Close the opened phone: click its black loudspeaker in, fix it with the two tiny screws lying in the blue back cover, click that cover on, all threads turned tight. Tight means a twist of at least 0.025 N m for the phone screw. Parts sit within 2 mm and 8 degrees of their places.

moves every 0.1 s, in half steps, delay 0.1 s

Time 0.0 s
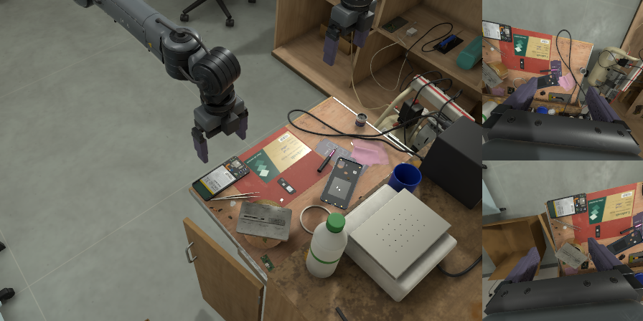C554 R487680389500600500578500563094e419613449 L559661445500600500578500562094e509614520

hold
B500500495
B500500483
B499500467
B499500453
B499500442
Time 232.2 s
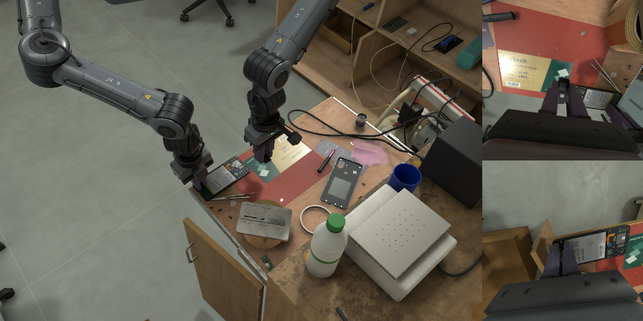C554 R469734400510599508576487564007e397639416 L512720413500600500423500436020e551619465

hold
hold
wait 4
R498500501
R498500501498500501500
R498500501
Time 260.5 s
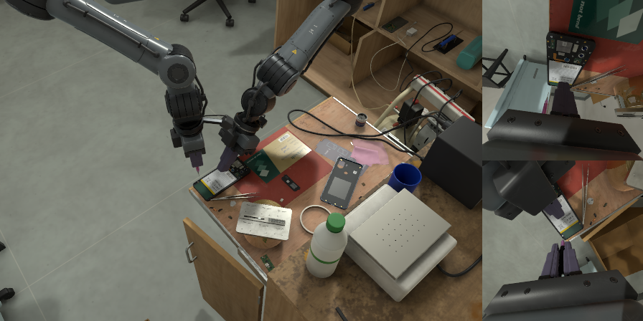C554 R468713403501600500520500402011e406601419 L483727406457583465563500422000e562643483

R500504500500598500500 L493526495
R500502500500600500500 L499508498
R500504500500602500500
R502504499500602500500
R500504500500600500500
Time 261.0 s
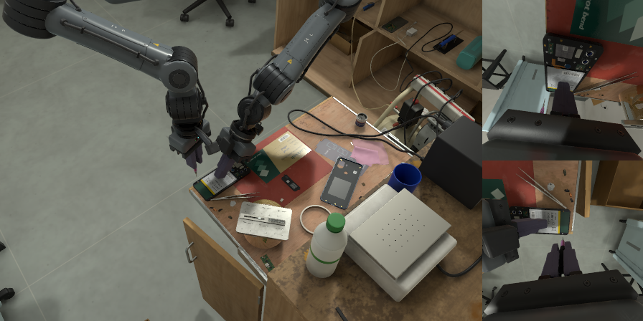C554 R467714403500600500432500427011e403609417 L482731405457583465563500422000e560646480

R500502500500600500500e495518497
R500502500500602500500
R502502499500602500500
R500504500500602500500e496518498
R501504502500602500500e499504498
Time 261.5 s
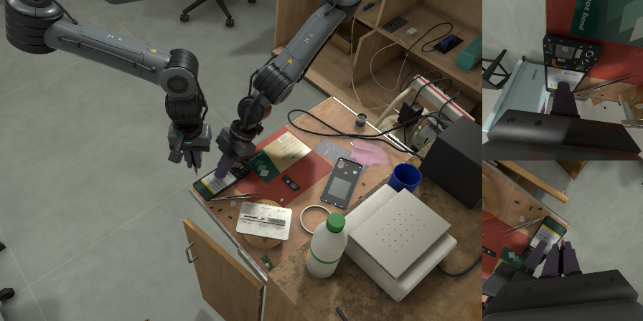C554 R467714403500600500401500516011e400617415 L482731405457583465563500422000e560646480

R501502502500600500500e500504500
R500504500501600502500e502504499
R500504500500602500500
R501502502500602500500e497508497
R498502501500602500500e500496500
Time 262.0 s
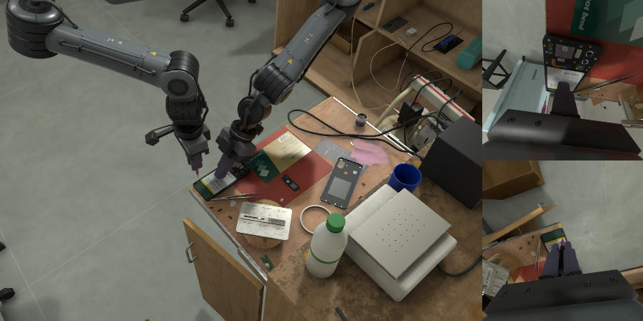C554 R467715403500600500459500591011e400619415 L482731405457583465563500422000e560646480

R500502500500600500500e503494500 Le499502498
R500504500500600500500e501502502
R502502499500602500500e502502499
R500504500502602499500e499506498 Le501500502
R500502500500594500500
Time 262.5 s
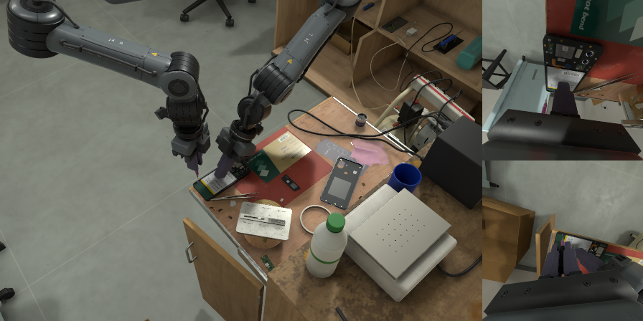C554 R467716403500600500552500585011e400619415 L482731405457583465563500422000e560646480

R500502500500558500500
R500502500500520500500
hold
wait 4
L500506500
L500512500
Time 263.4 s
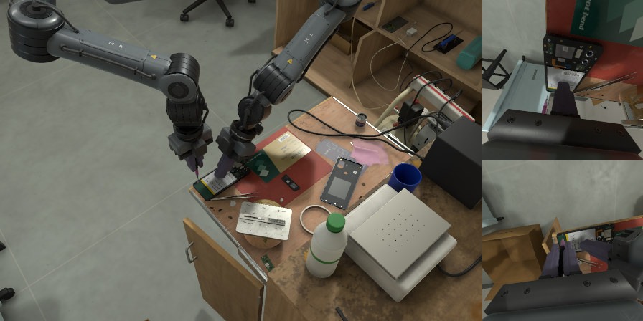C554 R467717403500600500579500561011e400622415 L482731405457583465563500422000e560646480

L500512500
L500508500
hold
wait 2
R498504501
R497508503
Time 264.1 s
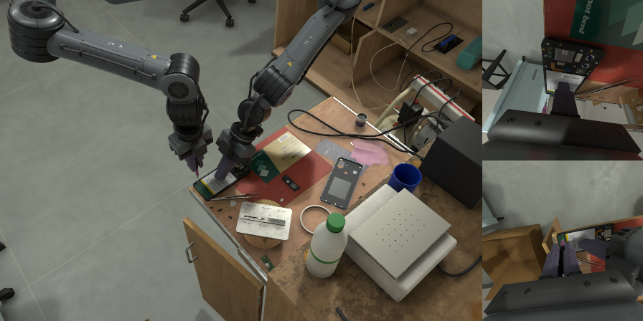C554 R467717403500600500579500561011e400622415 L482733405456583465563500422000e559647480

R497510503
R498508501
hold
hold
hold
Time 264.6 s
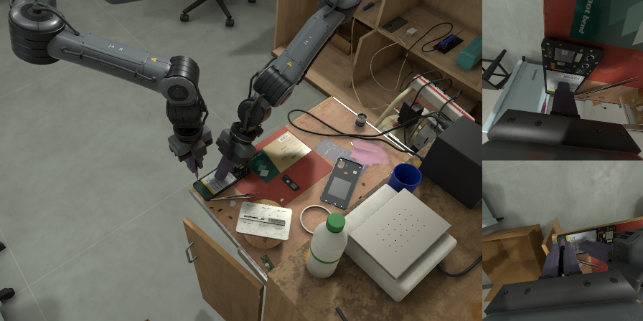C554 R467719403500600500579500561011e399623415 L482733405456583465563500422000e559647480

R500502500
R500504500
R498506501
hold
R498504501
R498506501500494500500
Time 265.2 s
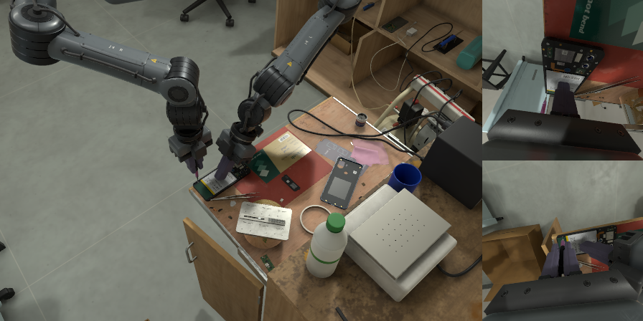C554 R467719403500600500579500561011e399623415 L482733405456583465563500422000e559647480

R497506500500458500500
R497506500500418500500e507474502
R497506500500402500500
R498506501498400501500
R498506501498398501500
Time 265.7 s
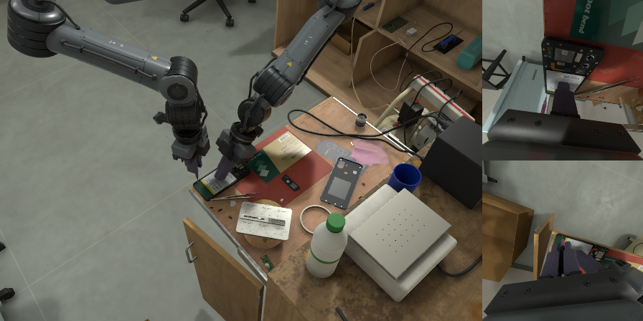C554 R467719403501600500530500595011e400619415 L482733405456583465563500422000e559647480

R498506501501398502500e516472507
R498506501501400502500
R498506501500398500500
R498506501500398500500e516470510 L500504503
R498506501500400500500
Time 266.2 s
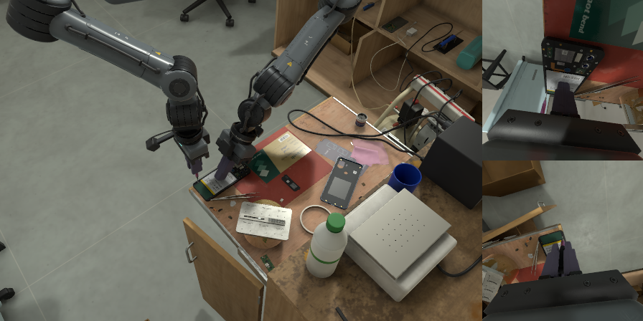C554 R467719402500600500438500579011e404611417 L482733404456583465563500422000e559648480

R498506501498400501500e514490507
R500506503498400501500e503504500
R500506503500400500500e499506498
R500506503500400500500e504500502
R500506503500400500500e504500502
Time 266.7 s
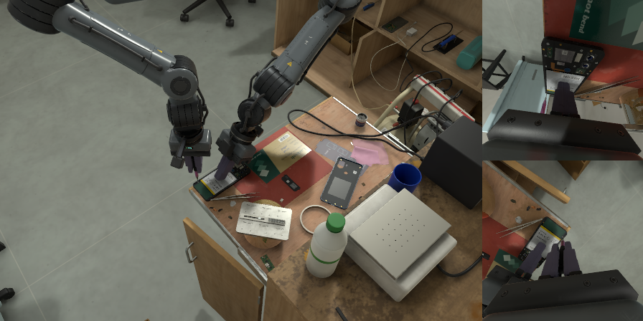C554 R467719402500600500400500494011e406608418 L482733404456583464563500422000e559648481

R500506503500400500500e499506498
R500506503500400500500e502510499
R500506503498400501500e503504500
R500506503498400501500e504500502
R498506504500400500500e504500502
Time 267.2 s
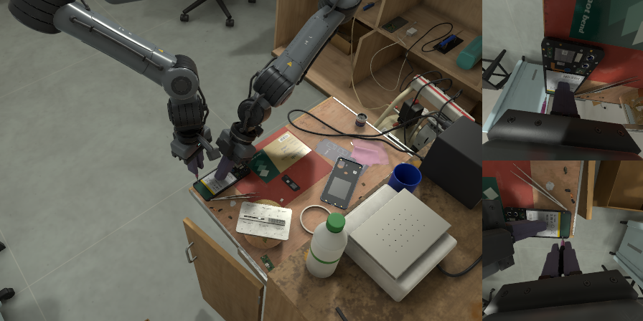C554 R467719403500600499448500415011e407608418 L482733404456583464563500422000e559647481

R498506504500400500500e499506498
R498506504500398500500e499506498
R498506504501400502500e504500502
R497506503501400502500e503504500
R497506503500400500500e499506498
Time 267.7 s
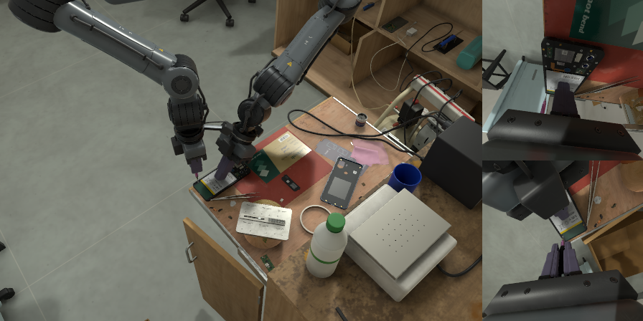C554 R467719403500600500541500409011e407607418 L482733405456583464563500422000e559648481

R498506504500400500500
R498506504500400500500
R497506503500406500500
R497506503500442500500
hold
